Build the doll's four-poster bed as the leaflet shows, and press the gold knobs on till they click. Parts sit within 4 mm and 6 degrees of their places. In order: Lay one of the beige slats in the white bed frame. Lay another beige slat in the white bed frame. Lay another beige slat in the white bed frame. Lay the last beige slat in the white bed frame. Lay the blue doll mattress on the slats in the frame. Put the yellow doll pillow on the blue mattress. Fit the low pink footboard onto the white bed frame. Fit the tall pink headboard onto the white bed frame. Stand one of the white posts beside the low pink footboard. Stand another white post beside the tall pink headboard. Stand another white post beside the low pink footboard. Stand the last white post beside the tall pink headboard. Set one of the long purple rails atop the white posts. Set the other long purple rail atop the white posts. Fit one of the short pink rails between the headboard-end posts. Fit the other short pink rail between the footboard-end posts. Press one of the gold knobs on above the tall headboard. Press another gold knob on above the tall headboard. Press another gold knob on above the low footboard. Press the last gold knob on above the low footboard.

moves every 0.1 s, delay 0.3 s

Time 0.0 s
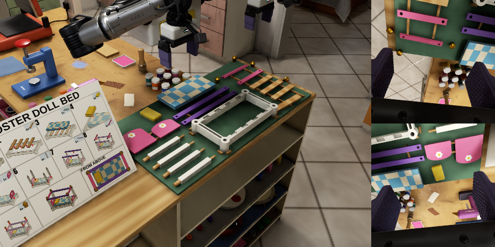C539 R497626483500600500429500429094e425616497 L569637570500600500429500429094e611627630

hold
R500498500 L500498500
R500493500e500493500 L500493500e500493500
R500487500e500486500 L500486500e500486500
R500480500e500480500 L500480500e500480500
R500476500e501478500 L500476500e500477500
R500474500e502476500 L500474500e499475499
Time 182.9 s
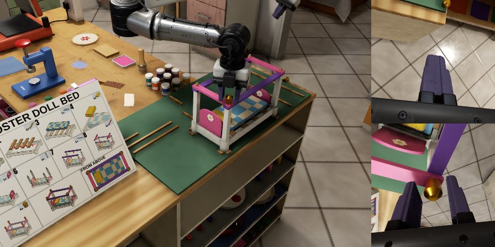C539 R534650468500600499596499474034e460602504 L600656634446579471432480571000e606598724

R508501552501500500500e493499498 L489500451497512489500
R508505554 L489500451497512489500
R508507554 L489500449498512490500e523497442
R509507554 L489501449498512490500
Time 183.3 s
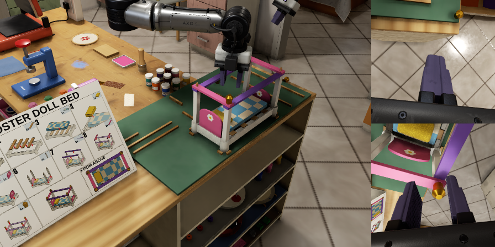C539 R536642479501600499596499474034e458597503 L596657617453585476441490580000e615599711

R509508555 L490500449498512489500
R509508556 L489501450499512490500
R508509555e513502503 L489500450499513490500
R509508554 L489500450499513490500
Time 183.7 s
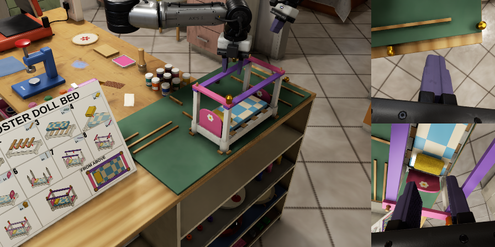C539 R539644501501600499596499474034e457599503 L591657596462591481455501590000e624598686

R509507554 L489500450500513490500
R509508555 L490501452500512491500
R508508555 L491500461500510493500
R508508554 L494500472500508495500
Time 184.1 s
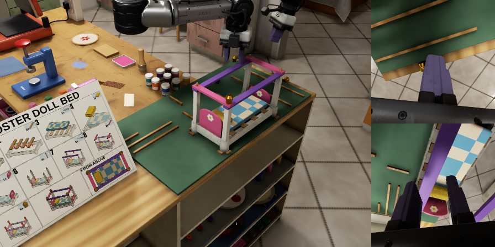C539 R543648524501600499596499473034e462600504 L587657575473595486474507596000e627597660

R509508555 L497500486
R509507554 L499500495
R508507554
R508508554e535505520
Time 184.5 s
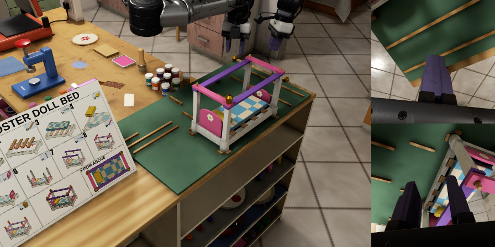C539 R546651547501600499596499473034e473603508 L583657560480597490488508599000e623597640

R509508554e535506522
R509507554e536505525
R508507554
R508508554
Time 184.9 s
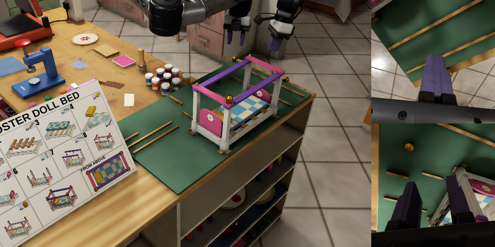C539 R550654570501600499596499473034e487606515 L583657559480597490488508599000e623597638

R509509554
R508513553
R507521548
R506531542501500501500
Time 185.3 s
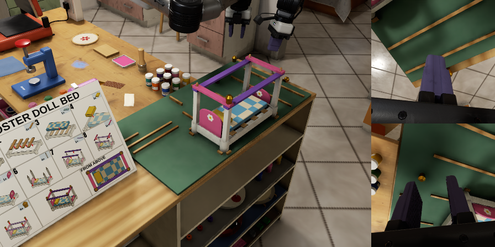C539 R553657593501600499596499473034e502609526 L583657559480597490488508599000e623597638

R505540532
R503546522
R501541510
R500531503
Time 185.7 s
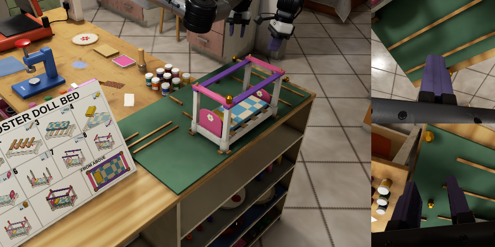C539 R556668612500600500596500473034e513615541 L583657559480597490488508599000e623597638

R500517500
hold
hold
hold
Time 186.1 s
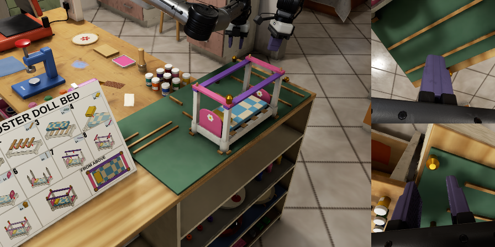C539 R557683616500600500596501474034e515625547 L583657559480597490488508599000e623597638

R501508501500500499503
R501517502
R501525504500499500500
R500527504
R500524502
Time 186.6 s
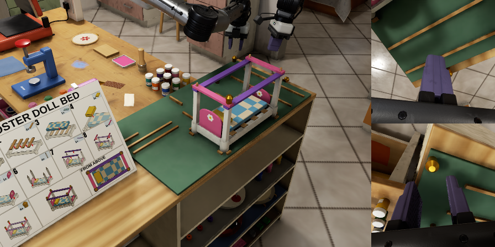C539 R557685616500600500596500473034e514626547 L583657559480597490488508599000e623597638

R500518500
R500512500
R501507500
hold
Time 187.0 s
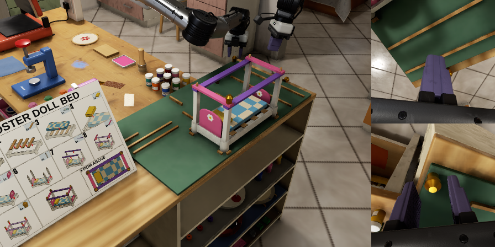C539 R557695617500600500597500474037e514632550 L583657559480597490488508599000e623597638

R500501500
R499500500500500500462
hold
hold
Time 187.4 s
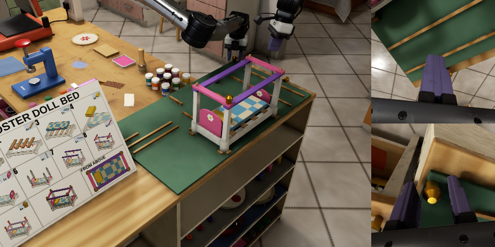C539 R558699617500600500597500474037e513634551 L583657559480597490488508599000e623597638

hold
hold
hold
hold
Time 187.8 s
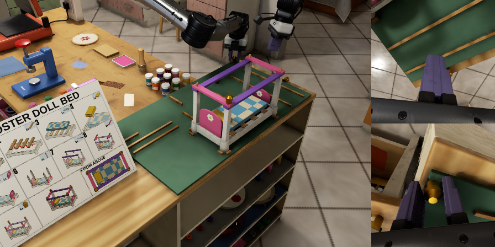C539 R557699617500600500597500474022e513634551 L583657559480597490488508599000e623597638

hold
R499487497e502489495
R497475490
R492472474
R485477459
R482479451
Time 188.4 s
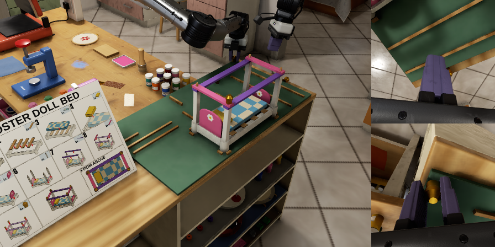C539 R557697617500600500597500474020e513632550 L583657559480597490488508599000e623597638

R482480450
R482480452
R482480452
R482480452
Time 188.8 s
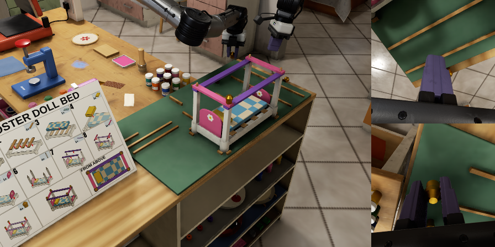C539 R552686602501600500597499474020e506625536 L583657559480597490488508599000e623597638

R483480451
R483480451
R482480451e462477475
R482479452
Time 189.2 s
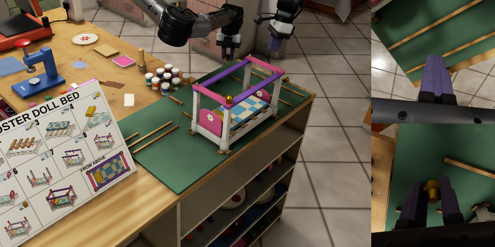C539 R544678582501600500597500474020e492617520 L583657559480597490488508599000e623596638

R482479451
R482480451
R482480451
R482480451
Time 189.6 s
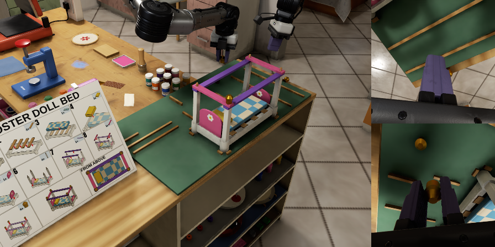C539 R537669562500600500597500474020e476608509 L583657559480597490488508599000e623596638

R483480451
R483480452
R482480452
R482479451e467485497 Le501500500
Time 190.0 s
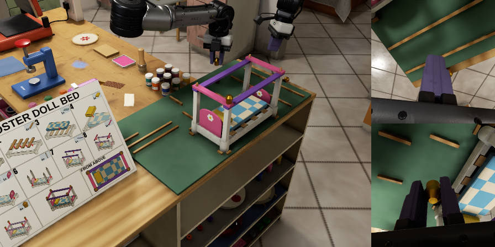C539 R529661541500600500597500474020e458601503 L583657559480597490488508599000e623596638

R482480451e471485499
R483480451
R482480452e486495501 Le500496499
R482479452e480493501
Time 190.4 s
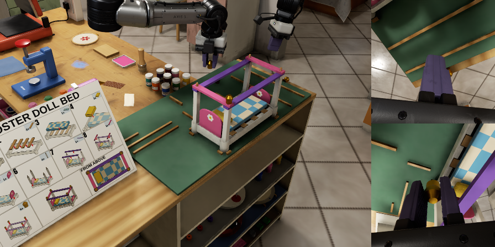C539 R522652521500600500597500474020e443596501 L583657559480597490488508599000e623597638

R483483455e481492502
R488496467
R493510482
R498510494
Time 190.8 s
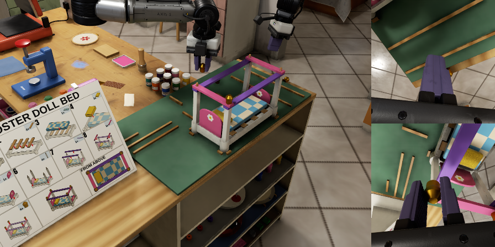C539 R515643500500600501597500474020e433592501 L583657559480597490488508599000e623595638

hold
hold
hold
R500506501
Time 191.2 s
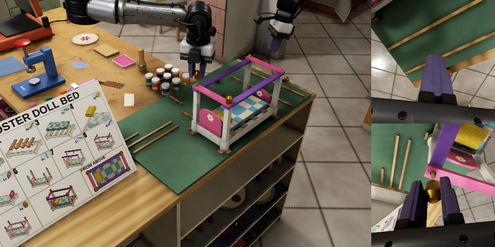C539 R511644491500600500597500474020e430593502 L583657559480597490488508599000e623596638

R501511501e499500500
R500512501e499501500
R500508500
R500505500
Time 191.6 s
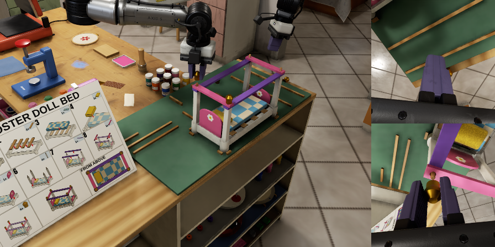C539 R511645491500600500597500474020e430593502 L583657559480597490488508599000e623596638

hold
hold
hold
R500503500
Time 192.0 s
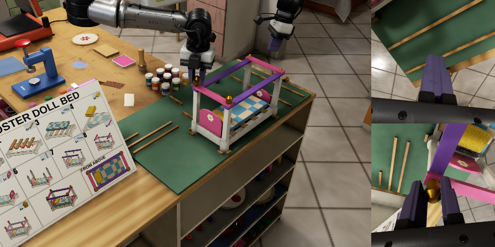C539 R511649491500600500597500474020e430594501 L583657559480597490488508599000e623596638

R500506500
R500507500
R500506500
hold
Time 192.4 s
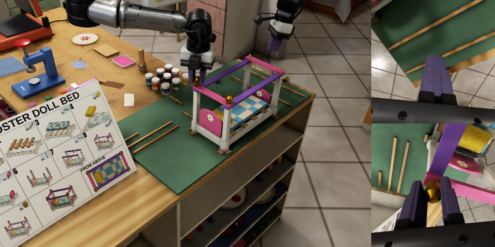C539 R511650491500600500597500474020e431594501 L583657559480597490488508599000e623596638

hold
R499502501
R499500501
R500498500
R500496500
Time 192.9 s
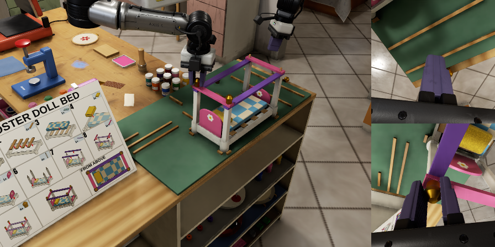C539 R511651491500600500597500474020e431595501 L583657559480597490488508599000e623596638

hold
hold
hold
R500501500
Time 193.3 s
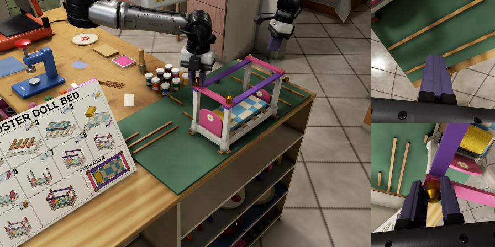C539 R511650491500600500597500474020e431594501 L583657559480597490488508599000e623596638

R500503500500500499515
R500503500500500499514
R500501500500500500500
hold
hold
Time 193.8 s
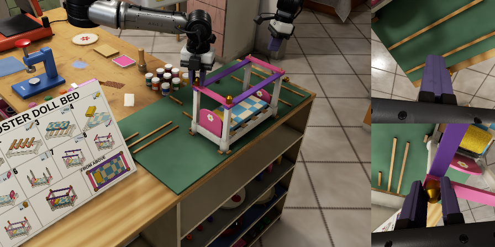C539 R511650491501600500597500474020e430595501 L583657559480597490488508599000e623596638

hold
hold
hold
R500487500 L490506503500503498537
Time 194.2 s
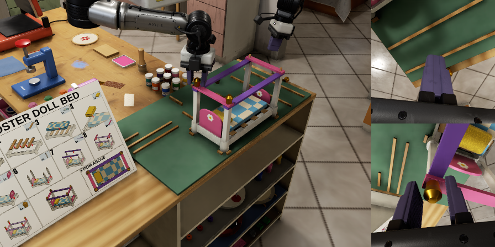C539 R511651491501600500597500474034e430595501 L583657559480597490488508599000e623596638

R500474500 L478512505501506496500
R500468499 L466518507501508495500
R499473499 L461521508501509494500
R500484500 L458523510501511494500
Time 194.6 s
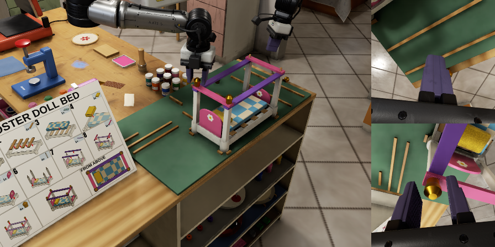C539 R511647491501600500597499474034e430594501 L581659560481598490491508599000e623596638

L457523511502511494500
L457523510502511494500e484508467
L458522509502510494500e481508465
L459522509502510494500e478510464
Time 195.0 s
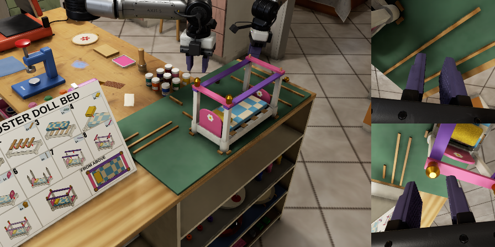C539 R511638491501600500597499474034e430590502 L564667564489599494506507600026e620599629

L461523510503510494500
L473522507502507496500
L487520503501504498500
L497513501
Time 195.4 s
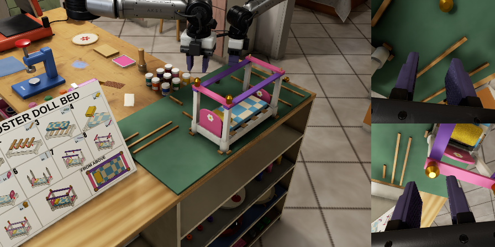C539 R511638491500600500597500474034e430589502 L547677568497600498521502598037e612603615

hold
hold
hold
L494508503
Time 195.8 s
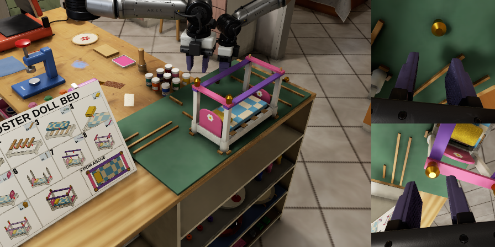C539 R511638491501600500597500474034e430590502 L542684569500600500526500597037e607608608

L488517506500500501500
L484525507
L485527505
L491524503
L497518501
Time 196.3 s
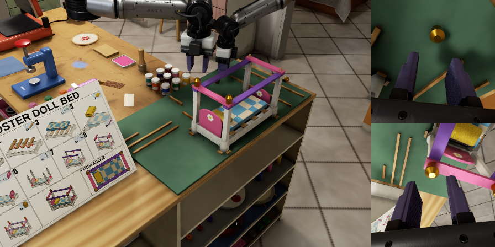C539 R511638491501600500597499474034e430590502 L539687570500600500526500597037e606611607

L500512500
L500507500
L500503500
hold
